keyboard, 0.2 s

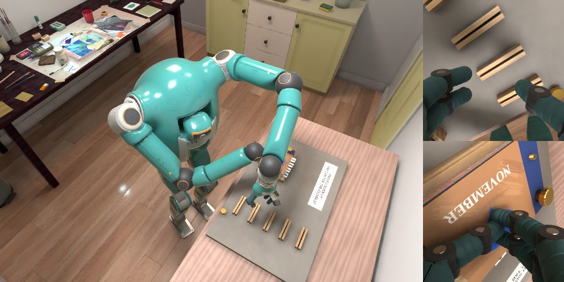R 290 1029 735, 54 76 36, 63 -65 42, 0, tips 0 2 143, 12 6 147, -12 5 147. L 188 972 504, 1 100 0, -92 1 -38, 42, tips 0 30 145, 12 -29 147, -12 -30 146. Base. Camera 1100, 0 77 64, 100 0 0

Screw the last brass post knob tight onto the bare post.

L> a50 f13 s2 q14
